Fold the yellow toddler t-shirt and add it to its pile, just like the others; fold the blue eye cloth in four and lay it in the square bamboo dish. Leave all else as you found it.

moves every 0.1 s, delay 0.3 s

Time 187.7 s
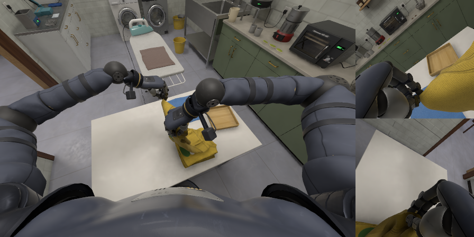C559 R501609298512599505401513494000t518545622i521560626m504556625r487551622l472553609e599563304 L483609345519598508409521463000t514450621i524443626m504448624r487451622l472450609e386574289 E500557

R497479504 L496480507
R496479505 L495480507
R496479505 L495480507
R496480505 L494481508
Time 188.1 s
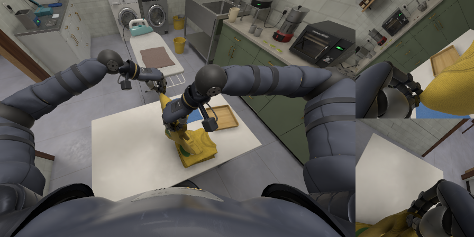C559 R500601300513599505401513494000t518545622i521560626m504556625r487551622l472553609e597557305 L481601347519598508409521463000t514450621i524443626m504448624r487451622l472450609e386571291 E500557

R496480505 L494481508
R494480506 L493481508
R492482506 L491482509
R491482506 L489483510
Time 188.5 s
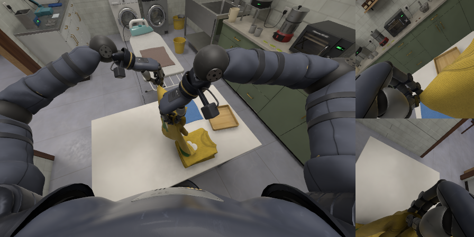C559 R499592302513599505401513494000t518545622i521560626m504556625r487551622l472553609e595552307 L479592351519598508409520463000t514450621i524443626m504448624r487451622l472450609e386568292 E500557

R490483507 L488484509
R489484507 L488485509
R489485507 L488485510e499490501
R489485506 L488486510
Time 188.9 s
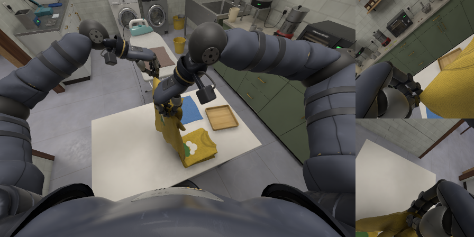C559 R495584305513599505401513494000t518545622i521560626m504556625r487551622l472553609e591548308 L475585355519598508409521463000t514450621i524443626m504448624r487451622l472450609e387565293 E500557

R489486506 L488487509
R489488506 L489489508
R490489506 L490490508
R491490505 L491491508
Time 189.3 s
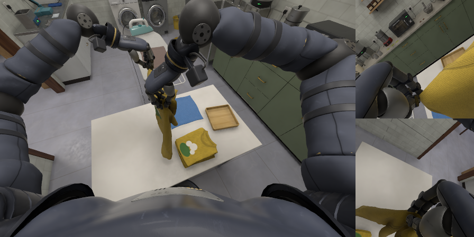C559 R490577309513599505401513494000t518545622i521560626m504556625r487551622l472553609e586544310 L470578359519598508409521463000t514450621i524443626m504448624r487451622l472450609e387561294 E500557

R492491505 L491492507
R493493504e492492501 L492494505
R494495503 L494495504
R497497501 L497497503
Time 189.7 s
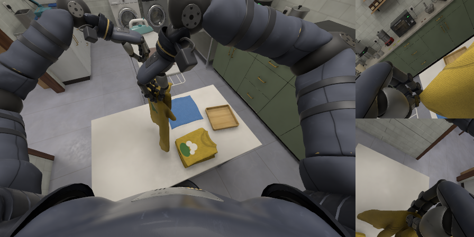C559 R486572311513599505401513494000t518545622i521560626m504556625r487551622l472553609e581541312 L466574362519598508409521463000t514450621i524443626m504448624r487451622l472450609e387559294 E500557

L499498501
hold
hold
hold
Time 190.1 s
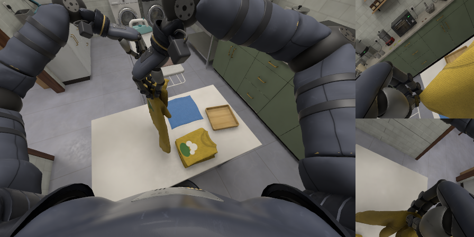C559 R484570313513599505401513494000t518545622i521560626m504556625r487551622l472553609e578539312 L464573364519598508409521463000t514450621i524443626m504448624r487451622l472450609e388558295 E500557

hold
hold
hold
hold
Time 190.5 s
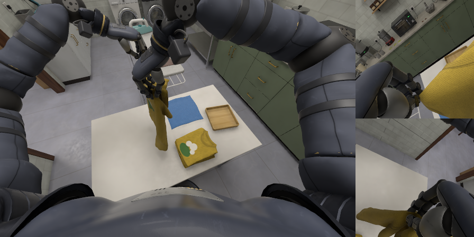C559 R484570313513599505401513494000t518545622i521560626m504556625r487551622l472553609e578539312 L463572364519598508409520463000t514450621i524443626m504448624r487451622l472450609e387558295 E500557

hold
hold
hold
hold
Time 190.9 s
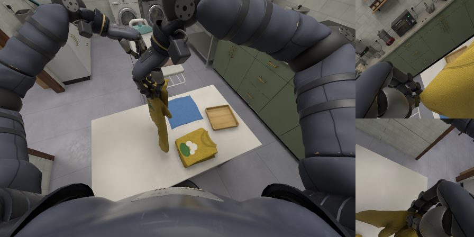C559 R484570313513599505401513494000t518545622i521560626m504556625r487551622l472553609e578539312 L463572364519598508409520463000t514450621i524443626m504448624r487451622l472450609e387558295 E500557

hold
hold
hold
hold
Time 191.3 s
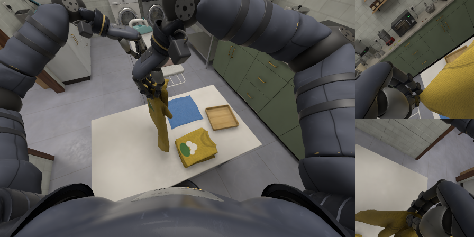C559 R484570313513599505401513494000t518545622i521560626m504556625r487551622l472553609e578539312 L463572364519598508409520463000t514450621i524443626m504448624r487451622l472450609e387558295 E500557

hold
hold
hold
hold
hold
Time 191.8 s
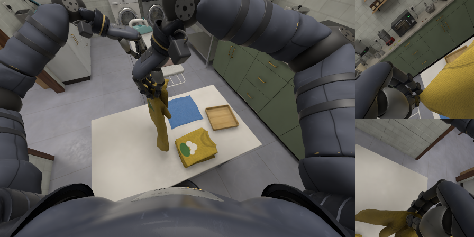C559 R484570313513599505401513494000t518545622i521560626m504556625r487551622l472553609e578539312 L463572364519598508409520463000t514450621i524443626m504448624r487451622l472450609e387558295 E500557

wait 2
R501500500 L501500501
R505503501 L505503503
R509506503 L509506505
R512509504 L512508506
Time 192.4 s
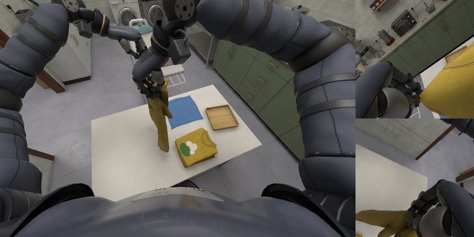C559 R484570313513599505401513494000t518545622i521560626m504556625r487551622l472553609e578539312 L463572364519598508409520463000t514450621i524443626m504448624r487451622l472450609e387558295 E500557

R513511505 L513510507
R513513505 L512512507
R513515504 L511513506
R511517503 L509515505
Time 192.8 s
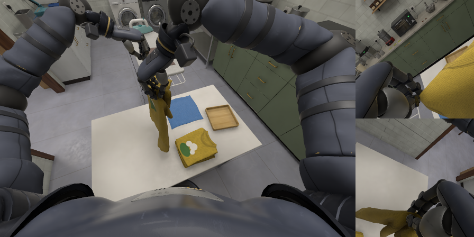C559 R487573314513599505401513494000t518545622i521560626m504556625r487551622l472553609e582541312 L467574365519598508409521463000t514450621i524443626m504448624r487451622l472450609e390559297 E500557

R508519502 L507517504
R505520501 L503519503
R502522500 L500521501
R498525498 L495523499
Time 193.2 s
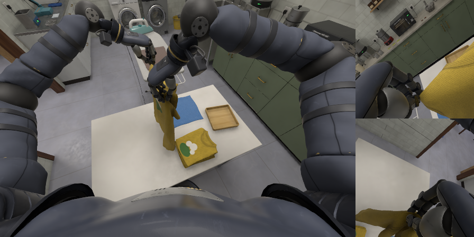C559 R492579316512599505401513494000t518545622i521560626m504556625r487551622l472553609e587546310 L471580368519598507409520463000t514450621i524443626m504448624r487451622l472450609e393562299 E500557

R494527496 L491524496
R490525495e493508503 L487522495500499499500e488507488
R486522494500500499500 L483519494500498499500
R482519492 L480517492500497499500
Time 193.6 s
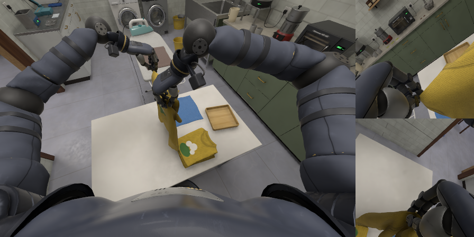C559 R493588316512599505401513494000t518545622i521560626m504556625r487551622l472553609e588552310 L472589368519598507409520463000t514450621i524443626m504448624r487451622l472450609e393566298 E500557

R479517490 L477515491499496499500
R476516489 L475514490499496499500
R474516488500500499500 L475514490500497499500
R475516488 L476515491500497499500
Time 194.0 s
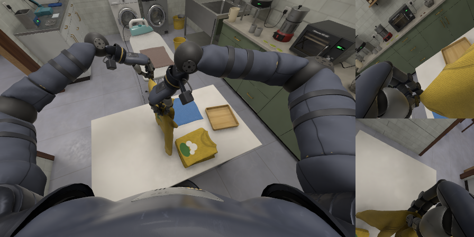C559 R488598314513599505401514494000t518545622i521560626m504556625r487551622l472553609e584555312 L466598366520598508410521461000t514450621i524443626m504448624r487451622l472450609e387569292 E500557

R477517489 L477516491500497499500
R479517490501500500500 L479516492500497499500
R481517491 L481515492500498499500
R482517491500500500500 L482515493500498499500
